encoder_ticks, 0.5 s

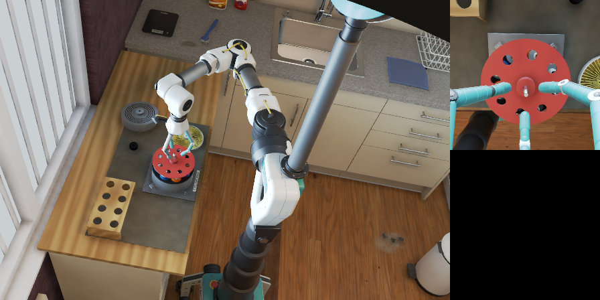R joints 86 83 -84 129 -90 92 -5, 326 -306 185, 0 0 -100, -63 -78 0, 46, tips 0 -29 199, 25 15 199, -25 14 199. Torso joints 480. Base. Camera 387 828 1610, -14 -62 -77, -99 5 14
3026,2987,1093,3513,1028,3094,1992,46,0,-29,199,25,15,199,-25,14,199,480,0,0,2048

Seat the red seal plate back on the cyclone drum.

2981,2989,1066,3510,980,3041,1987,46,0,-29,200,25,15,199,-26,14,199,480,0,0,2048
